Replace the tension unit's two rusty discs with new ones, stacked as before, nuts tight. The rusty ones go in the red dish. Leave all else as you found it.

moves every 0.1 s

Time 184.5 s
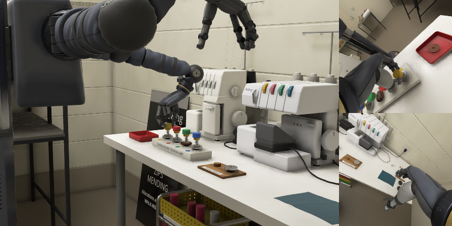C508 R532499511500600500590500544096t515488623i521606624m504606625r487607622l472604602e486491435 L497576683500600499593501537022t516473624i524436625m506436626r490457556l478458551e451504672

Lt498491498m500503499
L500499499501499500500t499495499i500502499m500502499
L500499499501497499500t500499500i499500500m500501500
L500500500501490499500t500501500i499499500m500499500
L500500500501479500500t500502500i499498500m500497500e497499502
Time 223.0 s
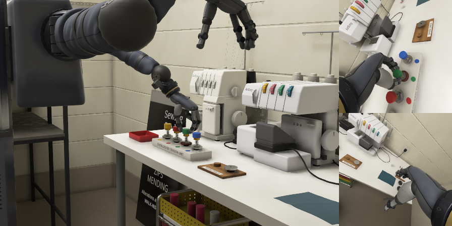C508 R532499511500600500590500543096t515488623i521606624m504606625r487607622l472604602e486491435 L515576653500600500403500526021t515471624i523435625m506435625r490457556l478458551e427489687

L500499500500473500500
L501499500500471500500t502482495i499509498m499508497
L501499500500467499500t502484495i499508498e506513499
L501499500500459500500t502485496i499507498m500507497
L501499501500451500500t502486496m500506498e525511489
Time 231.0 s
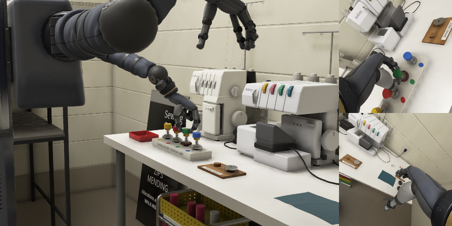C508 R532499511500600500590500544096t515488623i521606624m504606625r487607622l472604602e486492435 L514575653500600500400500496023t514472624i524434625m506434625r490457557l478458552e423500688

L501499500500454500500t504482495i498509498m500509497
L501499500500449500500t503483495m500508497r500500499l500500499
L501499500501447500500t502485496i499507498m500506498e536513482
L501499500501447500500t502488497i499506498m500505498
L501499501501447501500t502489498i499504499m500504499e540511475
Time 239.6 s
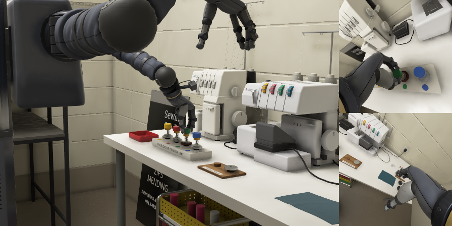C508 R532499511500600500590500544096t515488623i521606624m504606625r487607622l472604602e486491435 L515575653501600499450500414022t515472624i524435624m506436624r490457556l478459551e443498679

L501499501500447501500e535511473
L501499501500448501500
L501499501501455501500t503479493i499508498m500507497
L500498502500464501500t504478493i499509498m500508497
L499499502500479501500
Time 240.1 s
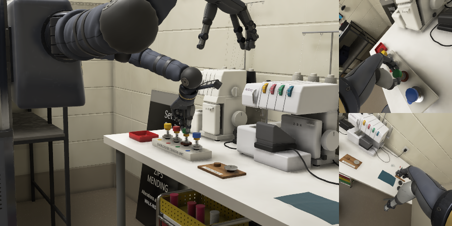C508 R532499511500600500590500543096t515488623i521606624m504606625r487607622l472604602e486492435 L515575653501600500532500405022t514471624i523435625m506435624r490457556l478459551e456505667

L499499502500492501500
hold
Lt504480493i499508497m499507497
Lt503484495i499506498m500505498
L500499501500502500500t501494498i500502499m500502499
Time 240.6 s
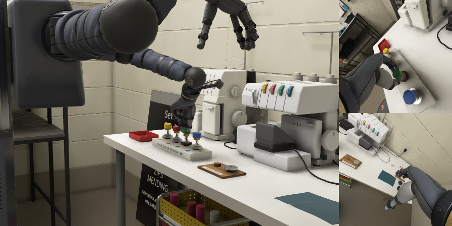C508 R532499511500600500590500544096t515488623i521606624m504606625r487607622l472604602e486492435 L515575653500600500538500408022t514472624i523435624m506435624r490457556l478459551e457506666

L500499501500506500500t500501500i500499500m501499500
L500499502500516500500t500502500i500498500m500498500
L500499501500526501500t500503500i500497500m500497500e488488513
L499500500499537501500m500497500
L499500500499546501500i500499500m500498500
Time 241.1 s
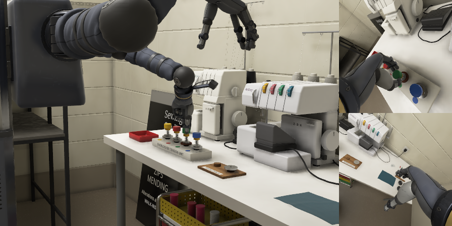C508 R532499511500600500590500544096t515488623i521606624m504606625r487607622l472604602e486491435 L515575653500600500492500400030t514476624i523431625m506431625r490457556l478459551e453502671

L498500501500551500500e470486525
L499499501500552500500
L499500500500551500500e465487523
L499501500499551500500
L500500500499551500500e465490517
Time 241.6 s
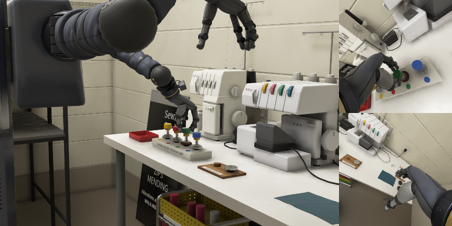C508 R532499511500600500590500544096t515488623i521606624m504606625r487607622l472604602e486491435 L515575653499600500414499449030t514476624i523431625m506431624r490457556l478459551e435495683

L500500500499550500500t500501500i500499500r500501504l500500502
L500500500499542499500i500499501m500499501l500501503e482486507
L500499500499533499500t501501501i500498501r500502507l501502506
L500499500500528500500r500500504e503477497
L500500501500526500500r500499503l500500503
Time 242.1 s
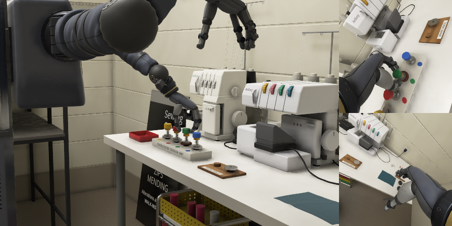C508 R532499511500600500590500544096t515488623i521606624m504606625r487607622l472604602e486492435 L514575653500600500401499511033t515477625i523430625m506430625r490459563l479461556e428487686

L501499502500523500500r500500502l500500502e506487496
L501499501500520500500l500500502e498509502
L501500500500520500500
L499501500500520500500r500501501e489531507
L499500500499521500500
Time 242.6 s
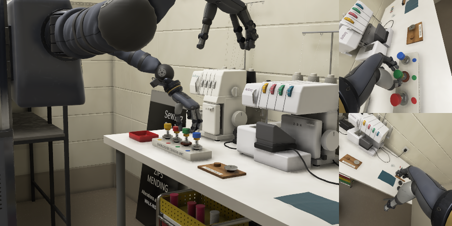C508 R532499511500600500590500543096t515488623i521606624m504606625r487607622l472604602e485491435 L515575653500600500414499551033t515477625i523430626m506430625r490459565l478461559e427491687

L499500500500527500500r500501501e495537501
L500500500500536499500
L500501501500542500500
L501499500500547500500
L500500499500550500500
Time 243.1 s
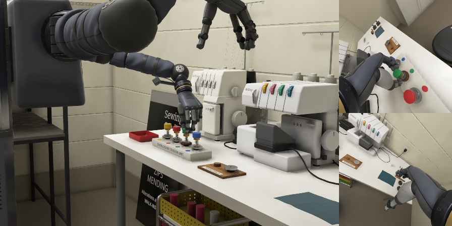C508 R532499511500600500590500544096t515488623i521606624m504606625r487607622l472604602e486491435 L515575653500600500470500595033t515477625i523430626m506430625r490460566l479460559e433506683

L500500499500552500500
L500500499500552500500e548502467
L500500500501552500500
L500499501501552500500e542493462
L500500501502552500500
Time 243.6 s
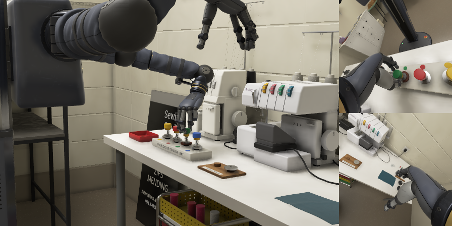C508 R532499511500600500590500544096t515488623i521606624m504606625r487607622l472604602e486491435 L515575653501600498561501579033t515477625i523430626m506430625r490460566l479460559e456508667

L501499501502549500500
L500499501502541500500
L500499501502530500500
L499500502501515500500
L500500501
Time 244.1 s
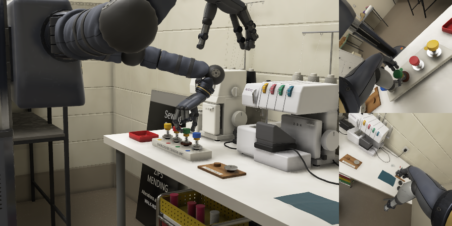C508 R532499511500600500590500544096t515488623i521606624m504606625r487607622l472604602e486491435 L515575653500600499593500537033t515477625i523430626m506430625r490460566l479460559e465507656

hold
L500500500501500500500
hold
hold
Lt500494500i500505500m500505500
hold
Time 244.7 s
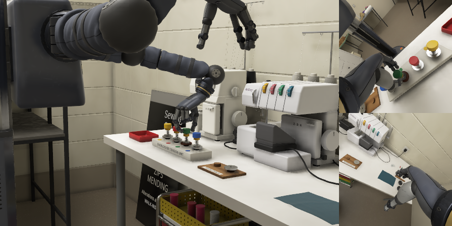C508 R532499511500600500590500544096t515488623i521606624m504606625r487607622l472604602e486491435 L515575653500600500593500537031t515476625i523431626m506431626r490460566l479460559e465507656

Lt500497499i500502499m500501499
Lt501487496i500505498m500505497r500500498l500500499
Lt502479493i499509497m500509496r500500497l501500497
Lt503472490i498513496m499513495r500500497
L499499500500495500500t504465485i498517494m499516493r500500497l501499498e501497501
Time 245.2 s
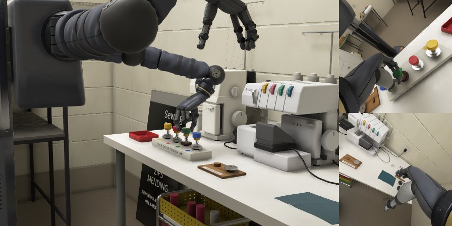C508 R532499511500600500590500543096t515488623i521606624m504606625r487607622l472604602e486491435 L515575653500600500593500537021t515471624i523435624m506435624r490460563l479460556e465507656

L499498500500483500500t504466486i498516495r500500497l500500498
L499498500500469500500t505468486m500514494r500500497l500500498
L499498500500457500500t505471488i498514496m500513495r500500497l500500498
L499498500499449500500t504475491i498511497m500511497r500499497l500499498e471501534
L499498500499446500500t503479493i498510497m500509497l500499498
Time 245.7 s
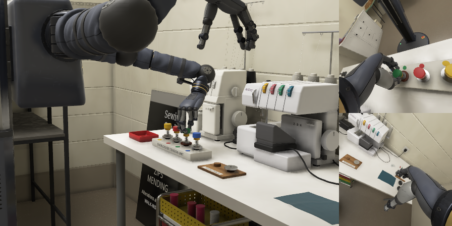C508 R532499511500600500590500544096t515488623i521606624m504606625r487607622l472604602e486491435 L515575653500600501547500588021t514470624i524435625m506435625r490460558l479459553e457507666

L499499500500445500500t503483495i498508498m500507498r500499498l500499498
L499499500500445499500t503487496i499506498m500506498e453498538
L499499500499445499500t503489497i499505499m499505498r499499499l500499499
L500499500499445499500t502489497e453488528
L500499500499449499500t502487497i499506499r500498499
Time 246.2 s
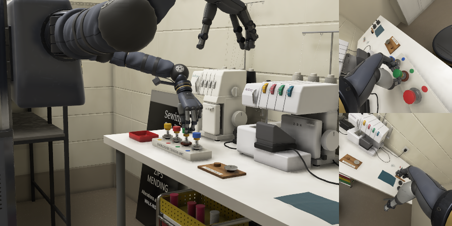C508 R532499511500600500590500544096t515488623i521606624m504606625r487607622l472604602e486491435 L515575653499600501451499587022t515471624i524434625m506435625r490458556l478458551e434505683

L500499500499456499500t502484495i498509497m500507497e473481514
L500499500500463499500t502483495r500499499
L500499500500467500500i498510497m500508497
L500499500500471500500t501481494i499511497m500509497e500473500
L500499500500474500500t502478493i499512497e502477499
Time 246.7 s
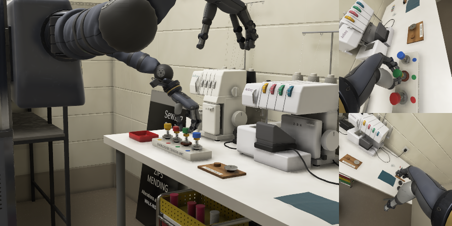C508 R532499511500600500590500544096t515488623i521606624m504606625r487607622l472604602e486491435 L515575653500600501409499542021t516471624i524434625m506435624r490457556l478458551e426493687

L500500499499475500500m500509497e497493501
L500501499499475500500t501480494e494511503
Re499499501 L500500499500471500500t501481494i498511497m500508497e492526503
L501500499500464500500t502483495i498510497m500507498e493537501
L501500501500458500500t502485496i498508498m500506498
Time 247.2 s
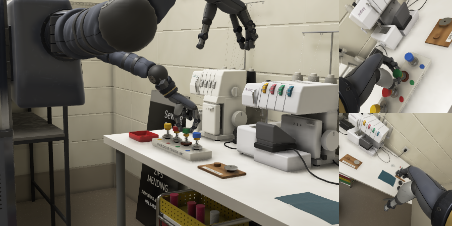C508 R532499511500600500590500544096t515488623i521606624m504606625r487607622l472604602e486491435 L514575653499600499401499487021t515471624i524435625m506435625r490457556l478458551e423500688

L501499501501452500500t502486496
L501499500501449500500t501487497i499508498m500505498
L501500500501455500500t501487497i499507498
L501500501501466500500t501488497m500504499
L500498501501481500500i499506499m500503499
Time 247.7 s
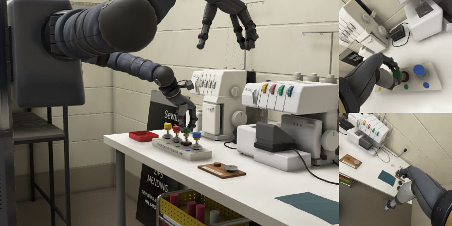C508 R532499511500600500590500544096t515488623i521606624m504606625r487607622l472604602e486491435 L515575653501600500436500423022t515472624i524435625m506436625r490457556l478458551e434509682

L500496501t502488497i499505499
L500496501
L500496501t501489497m500503499
Lt501490498i499505499
Lt501491498m500502499
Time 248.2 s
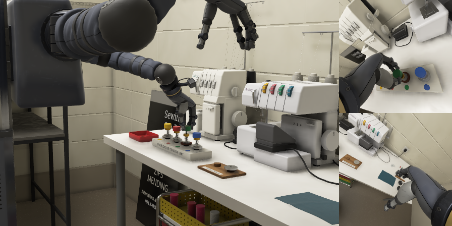C508 R532499511500600500590500544096t515488623i521606624m504606625r487607622l472604602e486491435 L515573653501600500438501422022t515472624i523434626m506435625r490457556l478458551e435509682

Lm500503499
Li499506498
hold
hold
L500498500t501486496i499508497m500505498
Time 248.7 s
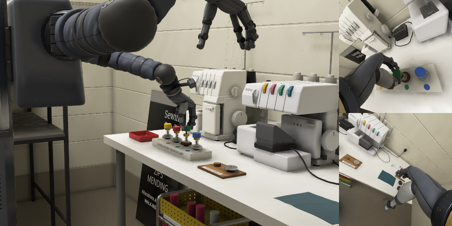C508 R532499511500600500590500543096t515488623i521606624m504606625r487607622l472604602e486491435 L515573653500600500438501422023t515472624i523434625m506435625r490457556l478458551e435509682

L500495500t501483495i499509497m500506498
L498492497499501500500
L494491492499503500500m500507498
L489494486500506500500
L484501480500510500500
